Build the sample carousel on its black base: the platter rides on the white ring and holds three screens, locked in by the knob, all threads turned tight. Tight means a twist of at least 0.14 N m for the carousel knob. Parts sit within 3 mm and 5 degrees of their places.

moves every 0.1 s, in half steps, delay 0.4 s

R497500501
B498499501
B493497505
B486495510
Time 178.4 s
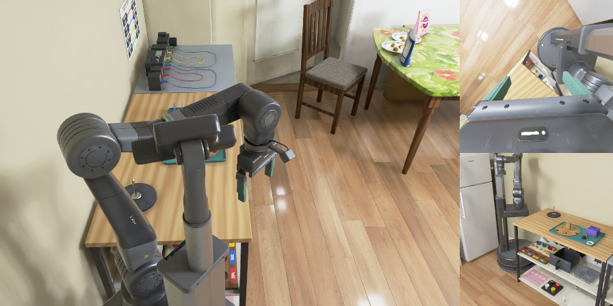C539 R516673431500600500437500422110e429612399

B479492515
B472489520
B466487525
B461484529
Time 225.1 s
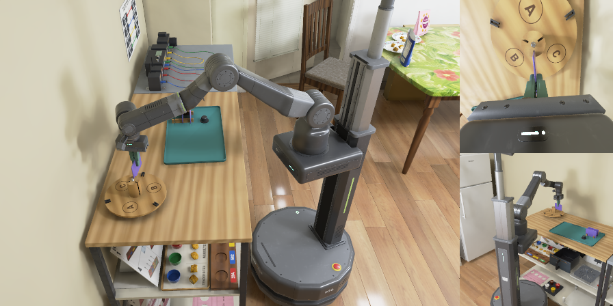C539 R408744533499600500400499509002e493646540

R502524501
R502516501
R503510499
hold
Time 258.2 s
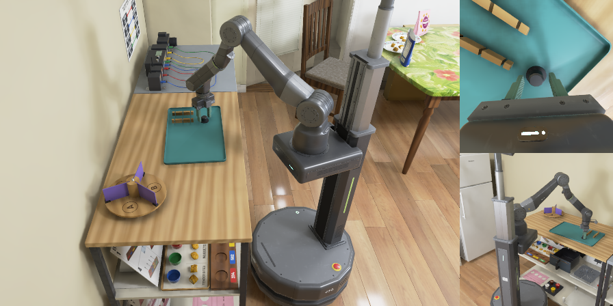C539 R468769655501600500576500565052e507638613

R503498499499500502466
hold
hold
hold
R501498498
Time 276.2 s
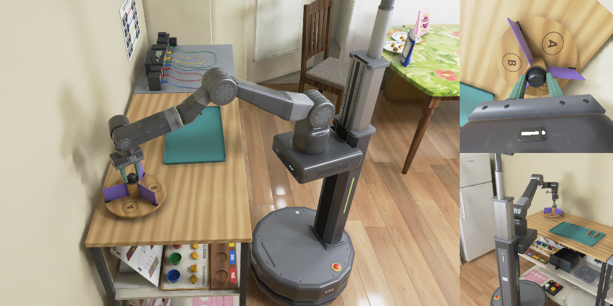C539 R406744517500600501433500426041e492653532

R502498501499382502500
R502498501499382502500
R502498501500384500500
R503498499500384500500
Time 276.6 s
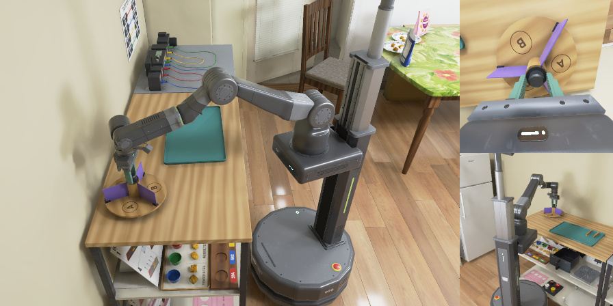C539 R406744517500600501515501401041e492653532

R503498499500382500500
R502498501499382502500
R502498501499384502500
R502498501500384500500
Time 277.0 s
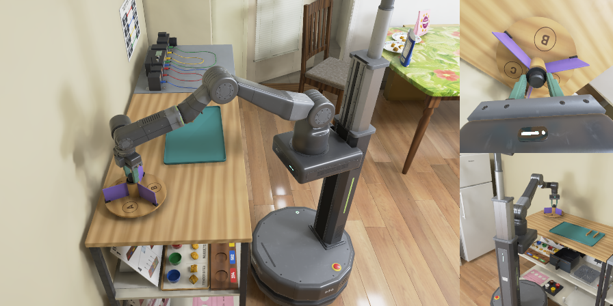C539 R406744517500600500586500449041e492652532

R502498501500382500500
R502498501500382500500
R502498501499382502500
R503498499499384502500
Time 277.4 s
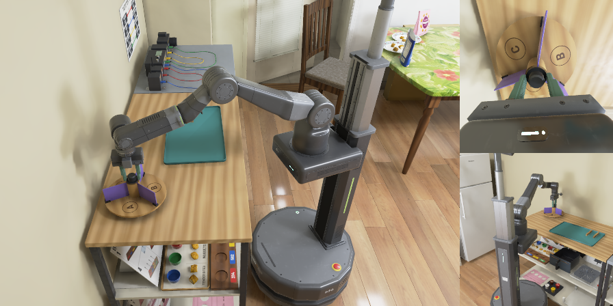C539 R406744517500600499594501535041e492652532

R504498500500392500477
R503498499500432500500
R502500501500476500500
hold
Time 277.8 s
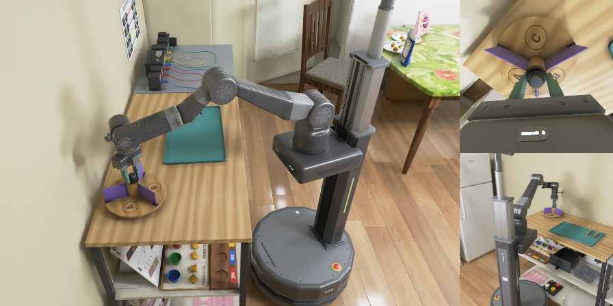C539 R406744517500600499532501595041e492653532

hold
hold
R502498501500500500500
hold
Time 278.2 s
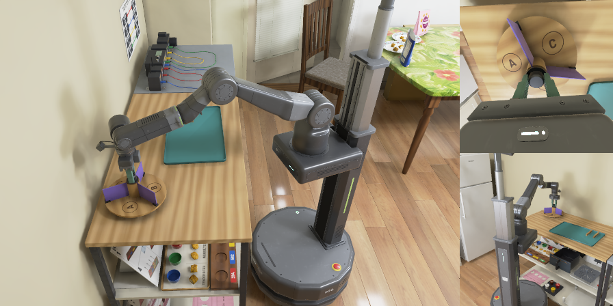C539 R406744517501600500491500600031e492653532

hold
R502498501500550500500
R502498501500598500500
R502498501500614500500
R502498501500616500500
R502498501501618498500
R502498501501618498500
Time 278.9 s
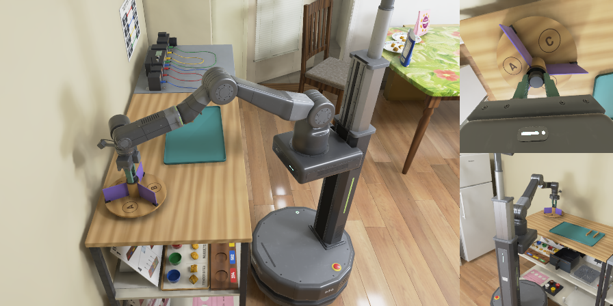C539 R406744517500600499527501596031e492653532

R502498501501618498500
R502498501501618498500
R502498501501616498500
R502498501501616498500
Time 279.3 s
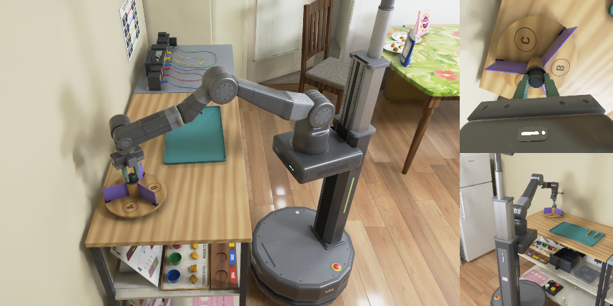C539 R406744517500600499592501540031e492652532

R502498501501618498500
R502498501501618498500
R502498501501618498500
R502498501500618500500
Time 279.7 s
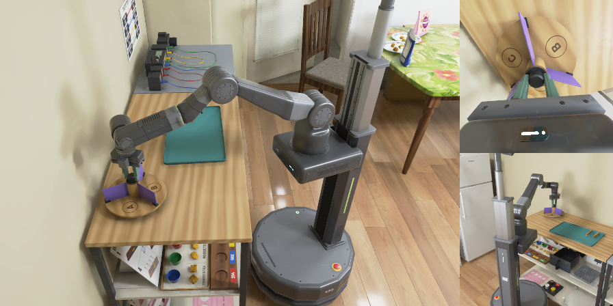C539 R406744517499600500584501445030e492652532

R502498501500616500500
R502500501500616500500
R502500501500618500500
R502500501500618500500
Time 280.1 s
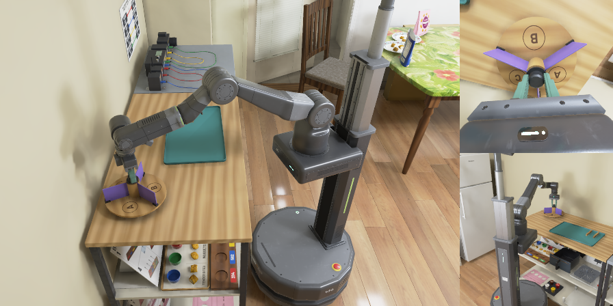C539 R406744517499600501521501402030e492652532

R502500501500618500500
R502500501500618500500
R502500501500616500500
R502500501501616498500
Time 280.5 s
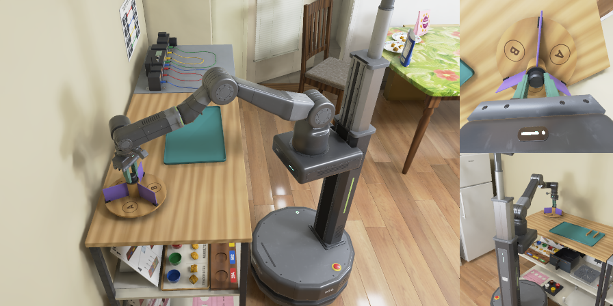C539 R406744517500600501438500422030e492653532

R502500501501618498500
R502500501500618500500
R502500501500618500500
R502500501501610498500
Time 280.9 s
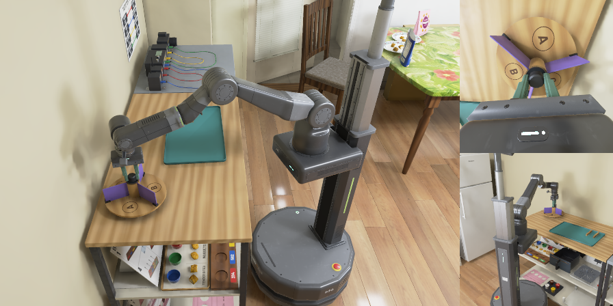C539 R406744517500600501400500499030e492653532

R502498501500568500500
R502498501500524500500
hold
hold
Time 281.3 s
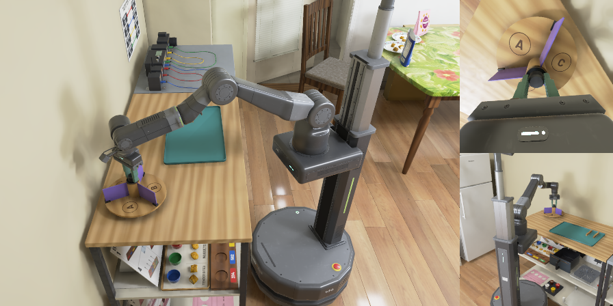C539 R406744517500600500434500575030e492653532

R502498501500498500511
hold
hold
hold
hold
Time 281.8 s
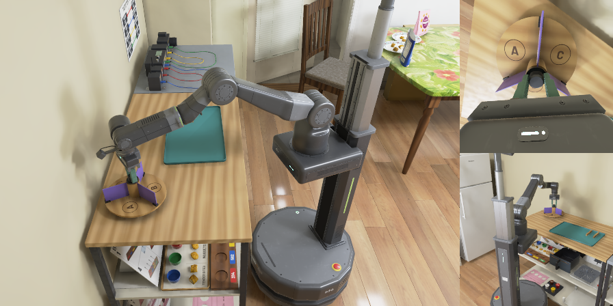C539 R406744517500600500443500582030e492653532

hold
R503500499500492500500
R503498499500452500500
R502498501498408499500
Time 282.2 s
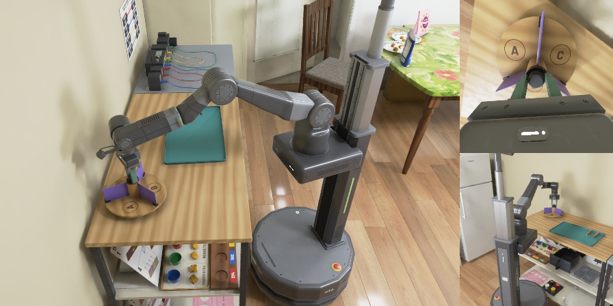C539 R406744517500600500442500582041e492653532

R502498501498388499500
R502500501499384502500
R503498499499382502500
R502498501500382500500
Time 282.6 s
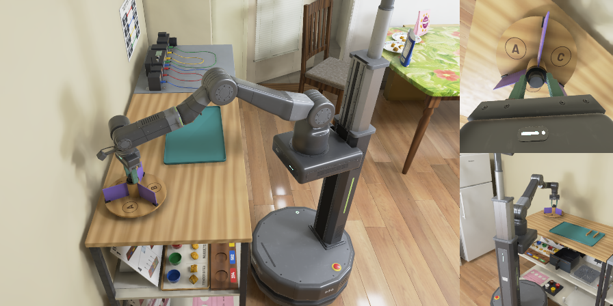C539 R406744517501600500424500565041e491653532

R502498501500382500500
R502498501499382502500
R503498499499384502500
R504498500500384500500
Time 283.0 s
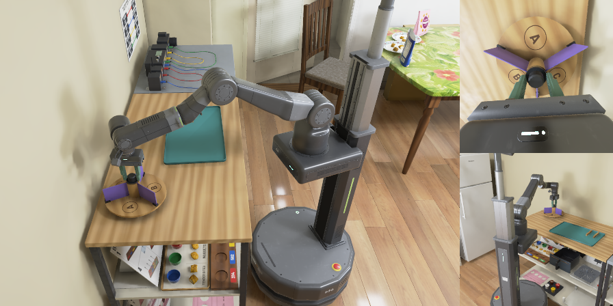C539 R406744517500600501402501483041e492653532

R502498501500382500500
R502498501500382500500
R502498501500384500500
R503498499500384500500
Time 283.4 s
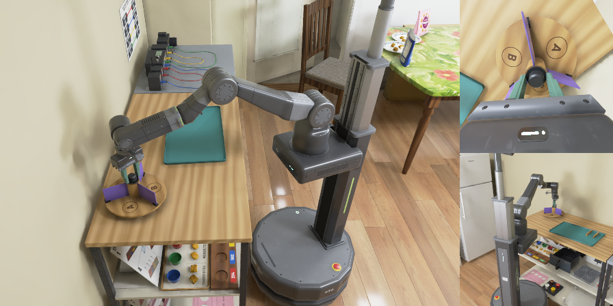C539 R406745517500600501451500413041e492653532

R502498501500382500500
R502498501499382502500
R502498501499384502500
R503498499500384500500
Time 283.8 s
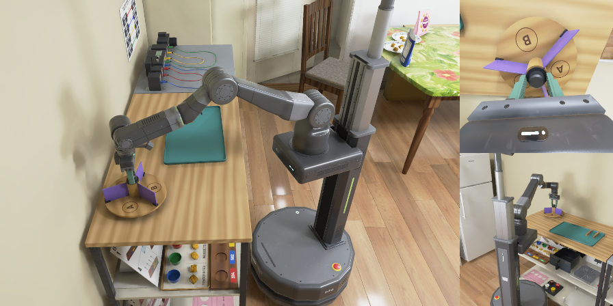C539 R406745517500600500537501407041e492653532

R503498499500382500500
R502498501500382500500
R502498501499382502500
R502498501499384502500
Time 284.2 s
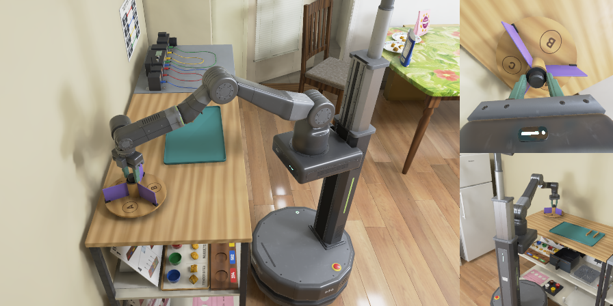C539 R406744517499600500595501469041e492652532

R502498501500384500500
R502498501500382500500
R503500499500382500500
R503498499499392502477
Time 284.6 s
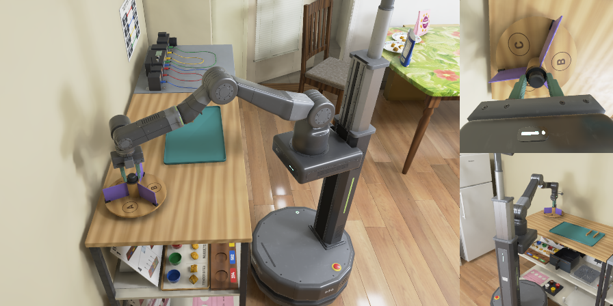C539 R406745517500600499584501555041e492652532

R502498501499432502500
R503498502500476500500
hold
hold
